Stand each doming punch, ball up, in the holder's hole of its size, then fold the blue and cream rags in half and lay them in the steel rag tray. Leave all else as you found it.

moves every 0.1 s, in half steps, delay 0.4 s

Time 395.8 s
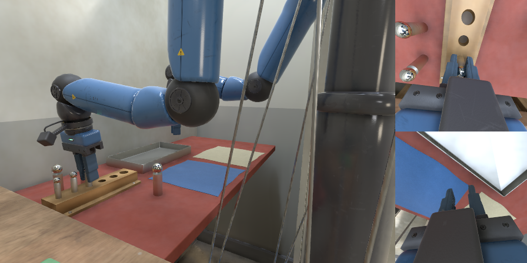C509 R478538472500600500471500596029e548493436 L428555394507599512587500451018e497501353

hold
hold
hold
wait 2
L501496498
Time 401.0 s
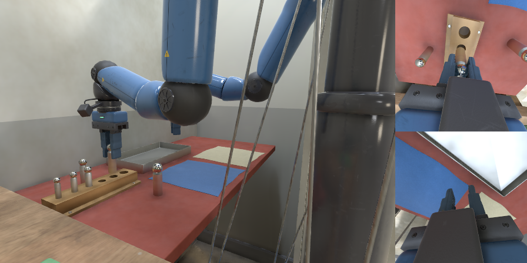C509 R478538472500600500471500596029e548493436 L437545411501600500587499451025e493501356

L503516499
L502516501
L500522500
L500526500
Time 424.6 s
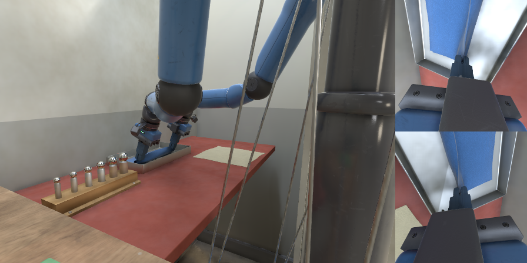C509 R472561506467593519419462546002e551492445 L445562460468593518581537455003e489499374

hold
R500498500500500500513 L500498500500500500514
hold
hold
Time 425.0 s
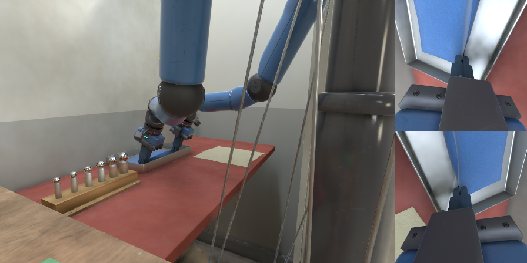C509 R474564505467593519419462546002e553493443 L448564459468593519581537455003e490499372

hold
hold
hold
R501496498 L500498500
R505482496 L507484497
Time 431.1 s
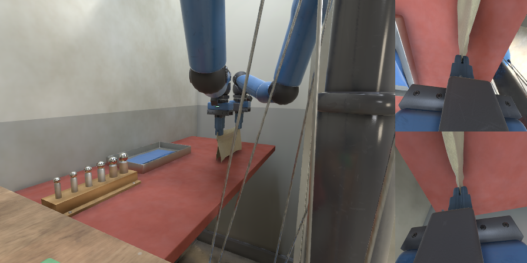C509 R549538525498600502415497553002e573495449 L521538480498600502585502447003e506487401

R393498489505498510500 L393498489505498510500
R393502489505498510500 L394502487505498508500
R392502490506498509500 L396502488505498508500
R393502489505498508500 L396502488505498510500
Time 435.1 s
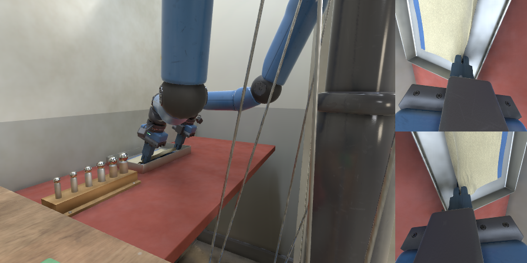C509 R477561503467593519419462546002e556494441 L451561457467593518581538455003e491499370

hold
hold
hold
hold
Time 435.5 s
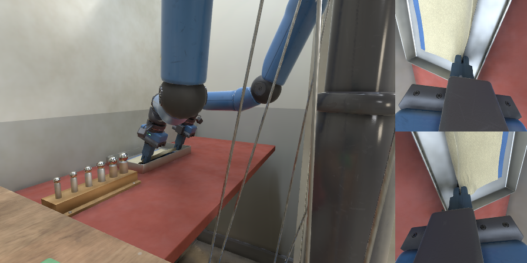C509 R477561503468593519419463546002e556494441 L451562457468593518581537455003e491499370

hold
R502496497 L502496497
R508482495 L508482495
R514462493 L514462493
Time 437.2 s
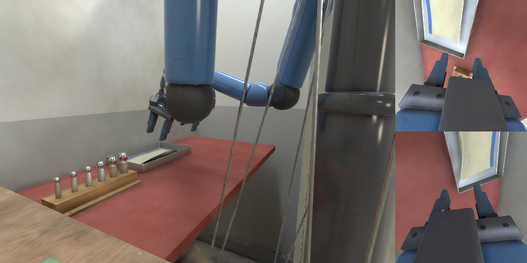C509 R489536494467593519419462545049e567499432 L463536448468593519581537455051e495501361

hold
hold
hold
hold
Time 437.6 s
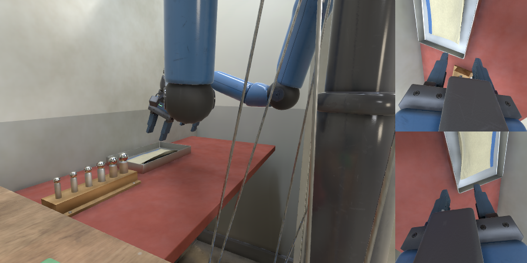C509 R489536494467593519419462545049e567499432 L463536448468593519581537455051e495501361

hold
hold
hold
hold
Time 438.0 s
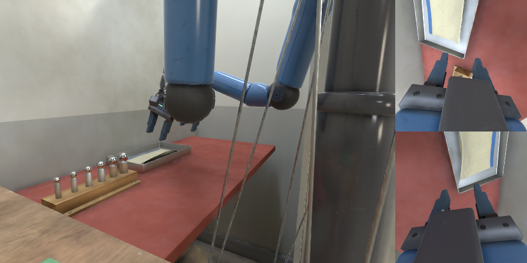C509 R489536494467593519419462545049e567499432 L463536448468593518581537455051e495501361

hold
hold
hold
hold
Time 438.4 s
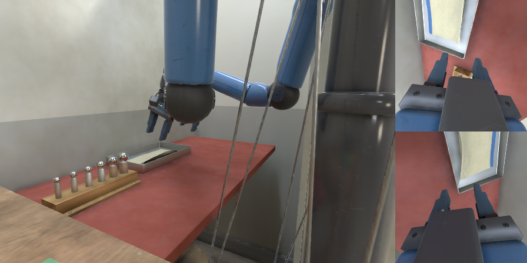C509 R489536494467593519419462545049e567499432 L463536448468593519581537455051e495501361

done
